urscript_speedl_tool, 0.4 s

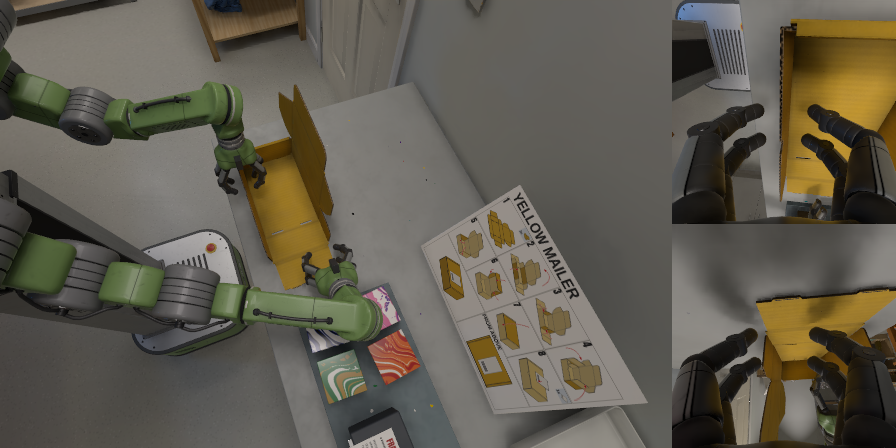R -7 835 244, -25 71 66, -95 -4 -32, 54, tips 19 -35 147, 18 35 146, -18 35 147, -18 -35 147. L -223 815 444, -2 98 -17, 93 8 36, 45, tips 19 32 146, 18 -29 146, -18 -28 145, -18 29 146. Base. Camera 885, 2 93 37, 100 -3 0

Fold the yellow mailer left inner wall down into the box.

speedl(in_tool([0.008, -0.021, 0.010, 0.00, -0.03, 0.03]), a=5) # right
rq_move(145) # right
set_thumb([0.000, 0.000, 0.000]) # right
set_index([0.000, 0.000, 0.000]) # right
set_middle([0.000, 0.000, 0.000]) # right
set_ring([0.000, 0.000, 0.000]) # right
speedl(in_tool([0.001, 0.002, 0.032, -0.01, 0.29, -0.02]), a=5) # left
rq_move(154) # left
set_thumb([0.000, 0.020, 0.004]) # left
set_index([0.000, -0.037, 0.007]) # left
set_middle([0.000, -0.039, 0.007]) # left
set_ring([0.000, 0.041, 0.008]) # left
set_base([0.000, 0.000, 0.000])
